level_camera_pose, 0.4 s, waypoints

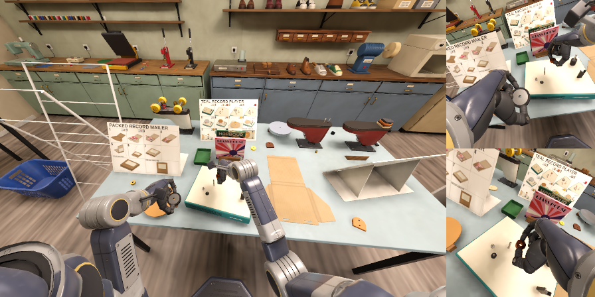R -22 568 408, -34 94 -2, -5 0 100, 10, tips 18 29 106, 18 64 108, 6 45 62, -10 43 56, -22 42 51. L -172 501 262, 37 93 5, 12 0 -99, 27, tips 16 -18 107, 16 -75 108, 6 -45 62, -10 -43 56, -22 -42 51. Base. Camera 737, 0 69 73, 100 0 0
R495642352466594498495500600010t500500500i500500500m500500500r500500500l500500500 L457625316537593505512500401027t500500500i500500500m500500500r500500500l500500500 B500500500

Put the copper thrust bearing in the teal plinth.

R488651357465594497491500600000t500507496i501492496 L457625316537593505512500401011t501491498i501508497l501501501
